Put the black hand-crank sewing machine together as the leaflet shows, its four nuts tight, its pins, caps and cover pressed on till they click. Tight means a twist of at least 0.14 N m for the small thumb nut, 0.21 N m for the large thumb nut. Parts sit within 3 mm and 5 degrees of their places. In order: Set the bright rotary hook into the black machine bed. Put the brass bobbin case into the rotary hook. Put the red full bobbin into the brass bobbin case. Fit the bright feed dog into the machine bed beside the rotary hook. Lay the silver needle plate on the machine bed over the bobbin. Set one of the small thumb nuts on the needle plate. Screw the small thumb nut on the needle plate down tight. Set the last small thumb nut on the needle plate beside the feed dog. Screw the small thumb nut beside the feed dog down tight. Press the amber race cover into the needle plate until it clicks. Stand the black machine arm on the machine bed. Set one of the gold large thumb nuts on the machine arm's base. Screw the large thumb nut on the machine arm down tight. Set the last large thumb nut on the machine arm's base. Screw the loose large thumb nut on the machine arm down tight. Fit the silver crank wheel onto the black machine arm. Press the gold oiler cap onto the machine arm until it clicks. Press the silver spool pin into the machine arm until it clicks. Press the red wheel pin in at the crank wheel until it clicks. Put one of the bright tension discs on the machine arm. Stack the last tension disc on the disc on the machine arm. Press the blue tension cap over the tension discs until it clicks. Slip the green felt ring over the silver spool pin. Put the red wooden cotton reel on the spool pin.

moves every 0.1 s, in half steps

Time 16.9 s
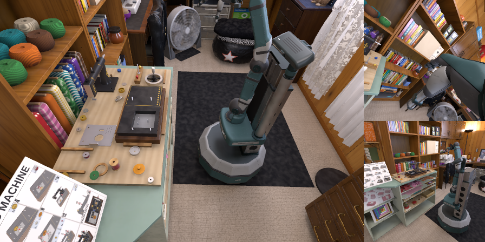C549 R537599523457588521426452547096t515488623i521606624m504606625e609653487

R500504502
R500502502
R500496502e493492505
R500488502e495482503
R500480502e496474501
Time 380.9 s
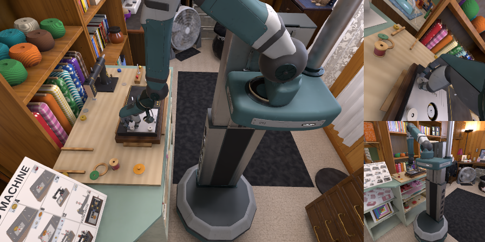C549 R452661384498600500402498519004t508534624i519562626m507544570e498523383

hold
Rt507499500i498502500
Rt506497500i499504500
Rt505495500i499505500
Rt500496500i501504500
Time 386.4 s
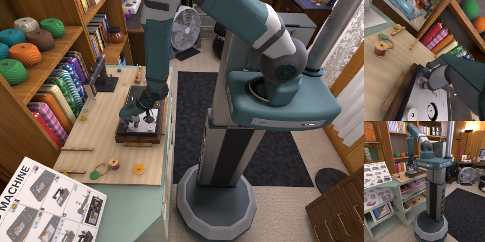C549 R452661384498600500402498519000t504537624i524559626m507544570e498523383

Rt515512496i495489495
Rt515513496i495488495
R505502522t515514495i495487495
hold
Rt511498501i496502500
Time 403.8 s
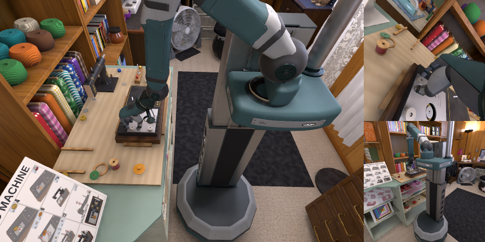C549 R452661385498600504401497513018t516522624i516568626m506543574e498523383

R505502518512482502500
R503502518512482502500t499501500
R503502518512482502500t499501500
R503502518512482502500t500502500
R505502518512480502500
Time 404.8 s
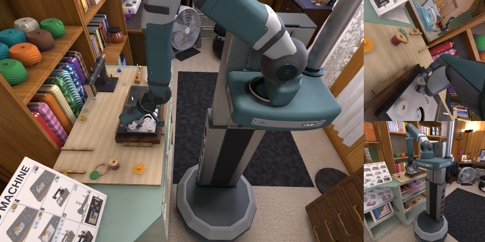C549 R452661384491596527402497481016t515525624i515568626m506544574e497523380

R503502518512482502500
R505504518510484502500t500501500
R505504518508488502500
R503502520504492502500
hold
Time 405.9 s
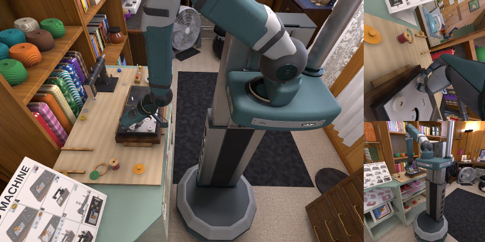C549 R452661384486593535405498469009t515530624i515564626m506544574e497524380

hold
Rt500508498i501489497m500500499
Rt502517494i504479493m500500497
Rt502516494
Rt502514496i503483495m500500497
Rt502512496i501485495m500500497
Rt502515495i501482494m500500497
Rt502518494i502480492m500500497
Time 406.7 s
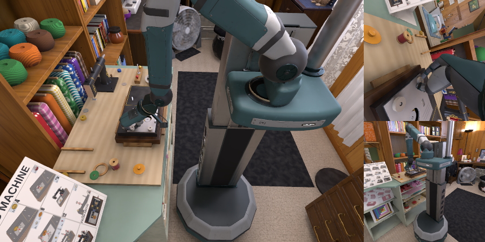C549 R452661384486593535405498469007t515531624i516562625m506544570e497524380

Rt503521493i504477491m500500497
R505502524496502498500t504524491i505475489m500500497
R505500524492508498500t504526490i505472488m500500497
R505500524488512496500m500500497
R503500526486514496500m500500497
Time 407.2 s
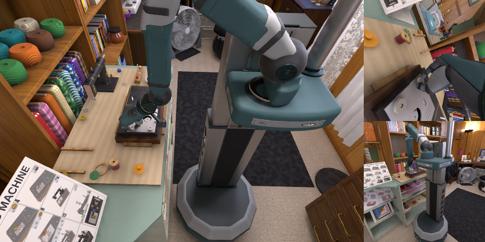C549 R452661384490595531403498475006t515532624i517561626m506544565e497523380

R503500526484516497500
R505500526484516499500
R505502526484516499500
R505502526484516499500
R505500528484518499500
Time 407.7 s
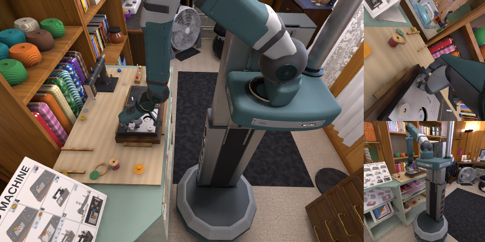C549 R452661384495598521401497489004t516533624i517561626m506544563e498523381

R503502528484518499500
R505502528486518498500
R505500528486516500500
R505502530486518500500
R505502530486518500500
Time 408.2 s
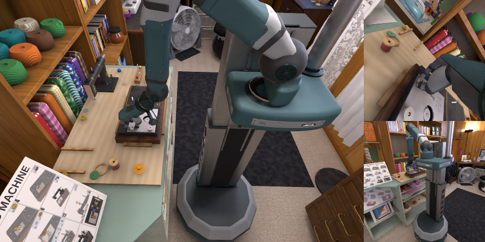C549 R452661384498600508400497507004t516533624i518561626m506544563e498522382

R505502530486518500500
R505502530486518502500
R507502530486518502500t505524490m500501499
R507502530488516502500
R507502530490512500500
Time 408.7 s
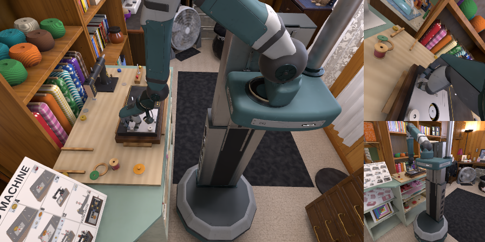C549 R452661384497600498402497521005t514533623i518560626m506545563e498523383

R507502530494506500500
Rt508524490
hold
hold
R507500532494506500500
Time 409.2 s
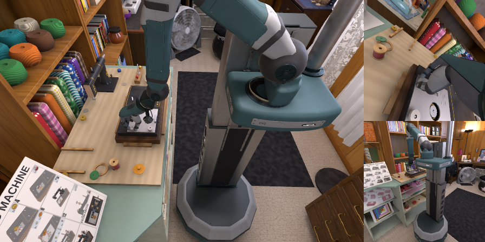C549 R452661384497600497403497523005t515533623i518560626m506545562e498523383

R507500534490512502500
R509502534488516504500
R509502536486518504500
R509500536486518504500
R509500534486518504500
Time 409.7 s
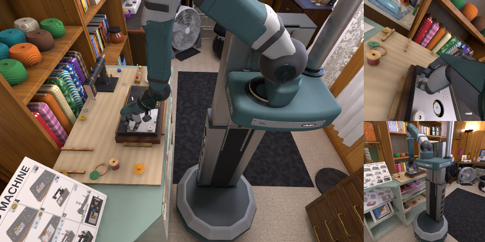C549 R451661384493599489407497535005t516533624i518560626m506545562e498523384

R511502534486518504500
R511502534486518504500
R511502534486518506500
R511500534486518506500
R513500534486518506500t507525489
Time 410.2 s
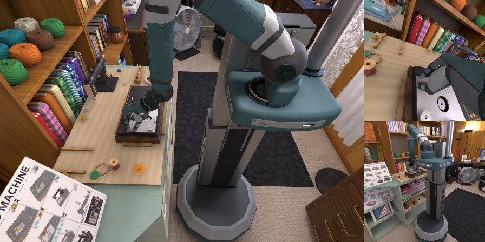C549 R451661384485597479414497551005t515533624i518560626m506545562e497524385

R513502534486516508500
R513502534488516506500
R511500532490512506500
R509500528492508504500
hold
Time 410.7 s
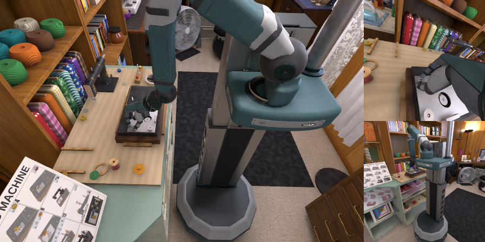C549 R452661385477594474420497559006t518532624i518561626m506545562e497526386

hold
R505502522
hold
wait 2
Rt506522492i503476490
Rt502510498i500490497
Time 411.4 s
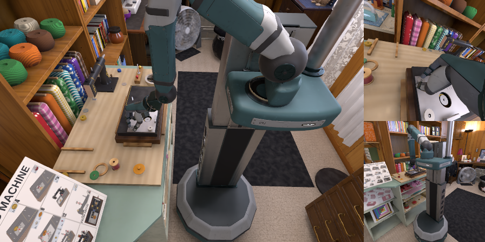C549 R452661385477594474420497559006t517532624i515561626m506545562e496526386

Rt500499500i501501500
Rt500498500i502503500
Rt501496500i501505500
Rt500493500i500507500m500499504
Ri499506499m500498507
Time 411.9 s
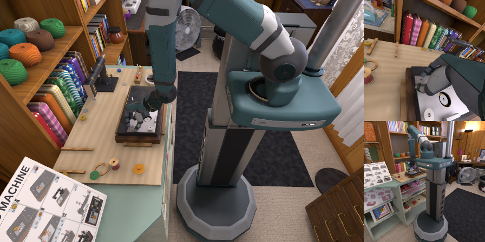C549 R452661385477594474420497560013t517527624i517566626m506545563e496526386

R505500522500498500500t499497500i499503499m500499508
Rm500499507
R505502520m500500505
Rm500500502
Ri499500500m500500502
hold
Ri499501500
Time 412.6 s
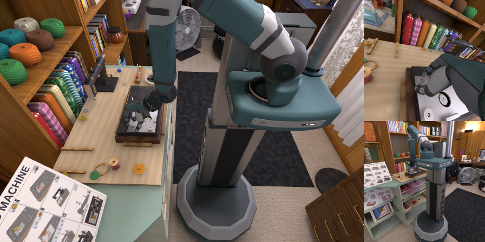C549 R452661385478594474419497559017t516524624i515569625m506543574e497526386

R505490522t500504500i501497500
R507476524502496500500t500509498i501492498m500500497
R513474522506492500500t499501500i500499500m500501500
R517482519510486498500t499497501i499502501
R517490517514482496500
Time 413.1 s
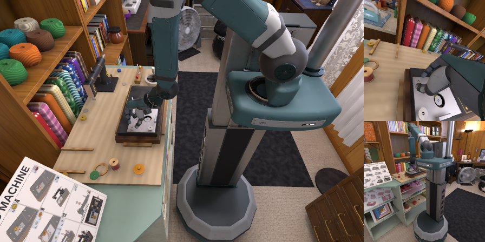C549 R453656385479595477417495556011t516529623i516566624m506543573e500521385

R517498517516480495500m500500501
R519500517516480495500
R521502517516478495500
R521502517516478495500
R519502517516478497500
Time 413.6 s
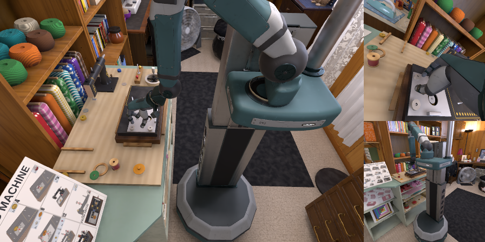C549 R458655385487599490408492538017t515525625i515569626m506544574e501519385

R519500517516480497500
R521502517514480496500
R521502515514478496500
R519502515516478495500
R519502517516478495500
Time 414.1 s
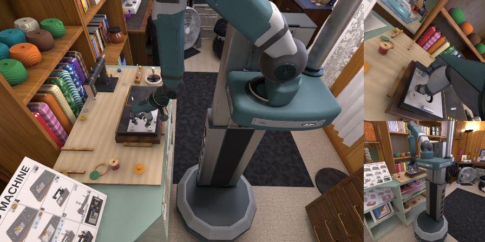C549 R462655385491600503402491519017t515525625i515569626m506544574e502518383

R521502517516478495500
R521502517514480498500
R521502517514480498500
R521502519516478495500
R519502519516478495500
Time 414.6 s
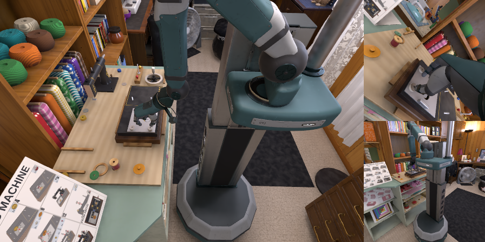C549 R466655384492599515400492501017t515525625i515569626m506544574e502517382

R519502517514478496500
R521504517514480498500
R519510517514480498500
R517518519512482498500
R511524520508488498500
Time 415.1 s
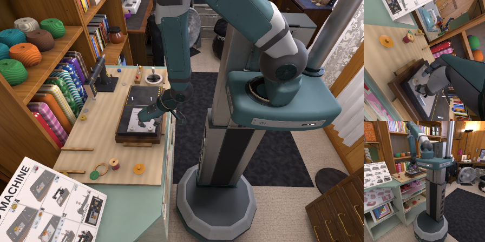C549 R470657384492595529402497481017t515525625i515569626m506544574e501519381

R507526522
R505520522
hold
hold
hold
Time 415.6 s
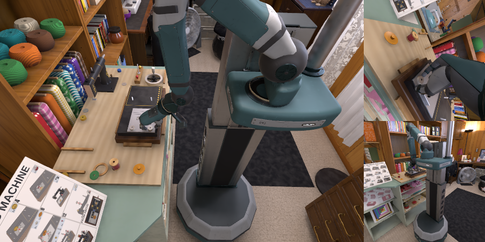C549 R471660384491595530402498479017t515525625i515569626m506544574e498522382

Rt500507500i500493500
hold
Ri500493500
Rt500506499i500498499
Rt500505500
Rt500503499i501493498
Rt502513496i503482495m500500498
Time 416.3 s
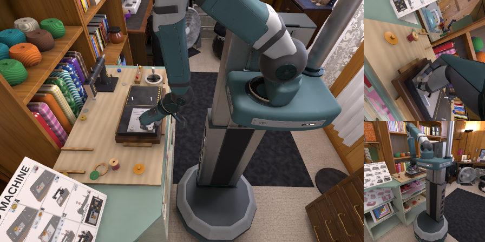C549 R471660384491595530402498479007t515533625i515566626m506544574e498522382

Rt503522491i505472490m500500497
Rt504527488i506469487m500500497
Rm500500497
Rm500500497
Rm500500497
Rm500500497
R505500524498502500500
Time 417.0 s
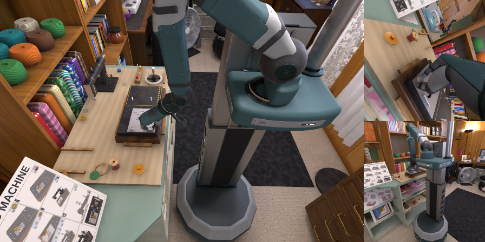C549 R471660384491595530402498479005t514533624i515563625m507544568e498522382

R505500524492506498500m500500497
R505500524488512498500
R505500524486516498500
R503502524484518499500m500500497
R503502524484518499500
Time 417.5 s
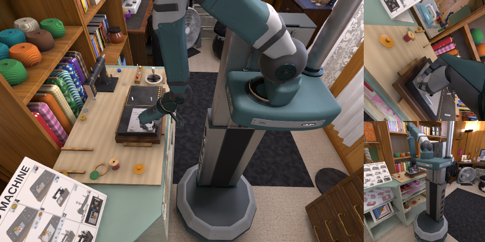C549 R471660383496597522401498490005t512533624i515563625m507544565e499521382

R505500526486518500500t508527489m500501498
R505500526486518500500
R505502526486518500500
R505502526486518500500t511527489
R505502526486518500500
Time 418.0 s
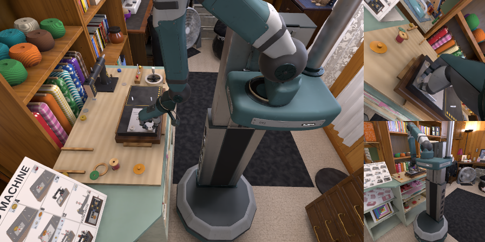C549 R470660384498599511400497506005t510533624i515562625m507545563e500521383

R507500526486518502500
R507500524486518502500i505472488
R507502522486518502500
R507502522486518502500
R507502522486518502500t512527489
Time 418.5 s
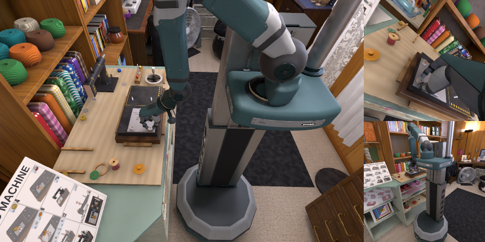C549 R471660384497600500403497523005t511534623i517562626m507545563e500521385

R507502520486518502500
R507502520486518504500
R507502522486518504500
R507502522486516504500t514527489
R507502522486516506500
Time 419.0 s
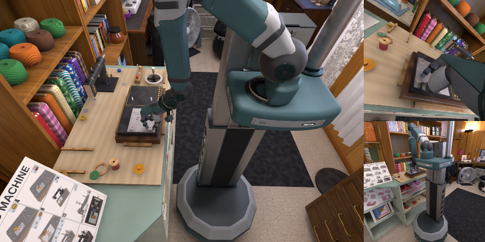C549 R471660384493599490407497537005t510534623i517562626m507545563e499522386

R507502522486518506500
R507502524486516506500
R507502524488514506500
R507502524490510504500
R505502524494506502500
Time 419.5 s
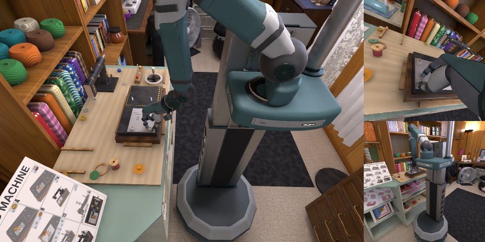C549 R471660384486597481414497551005t515534624i518562626m507545563e498523387

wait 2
Rt507517494i501482494
Rt501503499i500497499
R505502522t500498500i500502500
Rt500496500i500504500
Rt501493500i500507500m500500502
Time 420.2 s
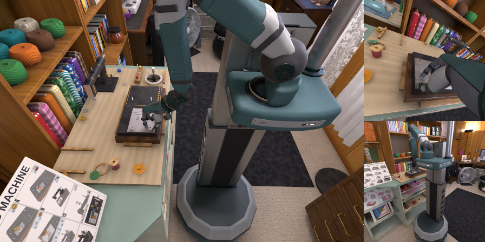C549 R471660384485597481414497552010t514530624i518565626m507545563e498524387

Rt502492500i499507499m500499506
Rt501495500i498503499
Ri498500500m499500506
Rm499500506
hold
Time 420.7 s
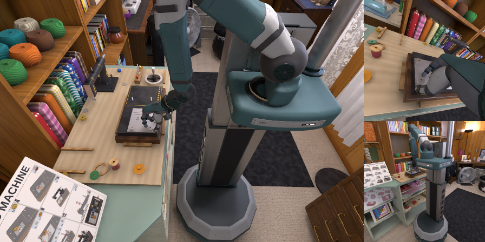C549 R471660384485597481415497552018t515524624i516570626m506544572e498524387

hold
R505492520500498500500m500500502
R505486516500496500500
R502486510500494500500
R500492504502490500500
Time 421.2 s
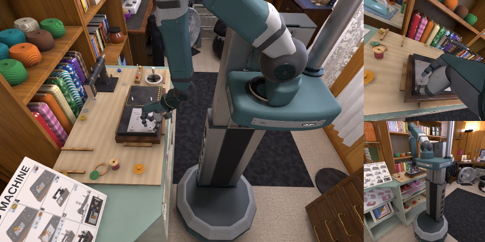C549 R471658383486597481413497550017t515524624i516569626m506544574e500521386

R496498494504484498500
R493502484506480498500
R491508472506474498500
R489512464508470498500
R487516458510466498500
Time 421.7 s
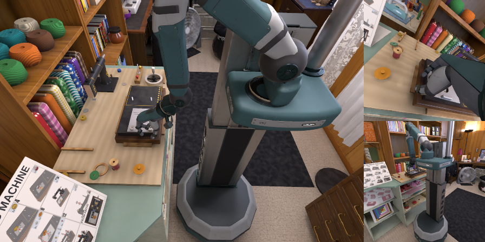C549 R468659372492599486405496530017t515524624i516569626m506544574e499521378

R484518455510466498500
R484520453510466498500
R484520453510466498500
R484520453510466498500
R484522457508468498500
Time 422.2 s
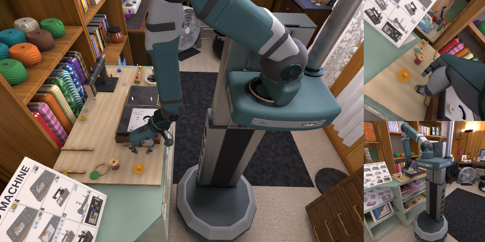C549 R464664355497600495400497499017t515524624i516569626m506544574e496524366

R487522464508472500500
R487522474506478500500
R492522486502484500500
R494522500500490500500
R496514510
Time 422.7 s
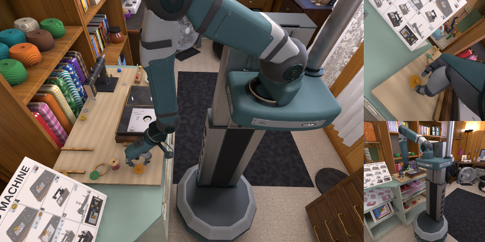C549 R462670346498600500401498484017t515524624i516569626m506544574e494529359

R497506516498498500500
hold
hold
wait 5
R495512522t500501500i500497499
R493522522t500505499i500492498m500500499
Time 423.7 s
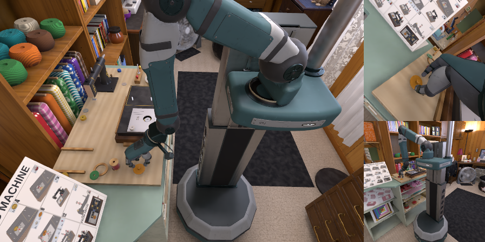C549 R462670346498600500401498484017t515524624i516569626m506544574e493531358

R493524522t500501500i500497499m501500500
R495520520t500506499i500494499m500500498
R497514520t501510498i501491498m500500497
hold
Rt500496501i499506501m500500502
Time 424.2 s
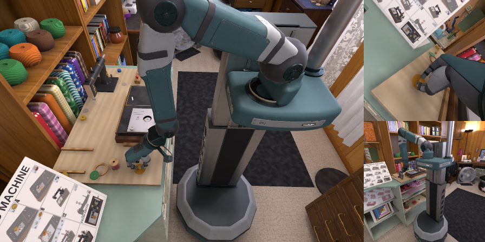C549 R461675346498600500401498484003t516533622i516559623m506543571e491535358

Rt499492502i499510502m500500502
Rt499491502i499511502m500500502
Rt500496501i500504501m500500501
Rt500499500
Rt500508500i500495500
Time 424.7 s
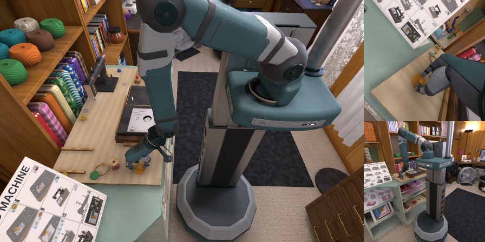C549 R461674346498600500401498484016t515525624i516569626m506543574e491535358

Rt500507500i500494500
Ri500494500
Rt500498500i500494500
Ri500494500
Rt500505499i500495499
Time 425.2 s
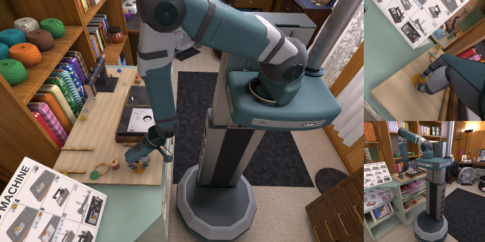C549 R461674346498600500401498484009t515529625i515561626m506543574e491534358

Rt501510498i501493497m500500498
Ri501494497m500500497
Rt501508498i501495498
Ri501494498m500500497
Rt500508498i501493498m500500497
R497500520t500509498i501492498m500500497
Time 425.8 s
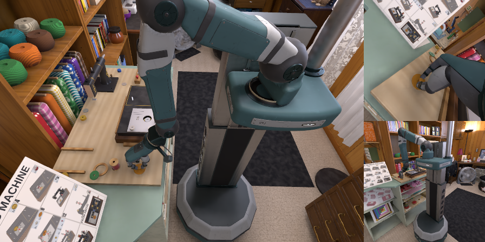C549 R461674346498600500401498484002t515534624i516558624m506544571e491535358

R497492520t501510497i502491497
R499484520t501511497i502490497m500500498
R499476522t502512496i502488496
R499470522
R497460530498502500500t502514496i502486495m500500498
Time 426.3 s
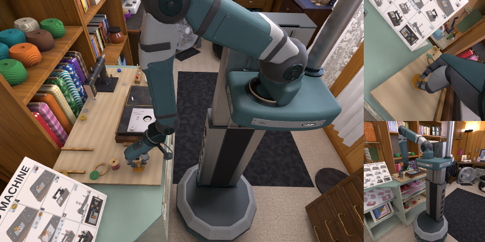C549 R462670346498600500401498484001t515535624i516558625m507544567e494530358

R499454542498504500500t502515495i502485494m500501498
R500456568498512498500
R503460594498518498500t502517494i503484493m500501498
R504464612498522500500t502518493i503483493
R506466620500524500500t502519493i503482493m500500498
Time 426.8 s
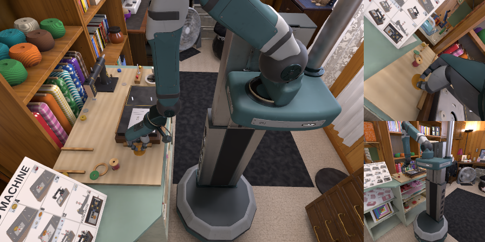C549 R462658360498600500400498497001t515535624i517557625m507545565e500519368

R508470624500526500500
R508470624500526500500
R510470626498526500500
R510470626500526500500
R512476622500526500500
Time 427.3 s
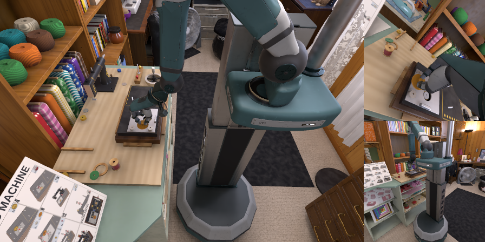C549 R464650385498600500402498521001t515535624i516557625m507545563e508511383

R512484614500524500500
R509504592500516500500
R508524566500510500500
R509534542
R509530528
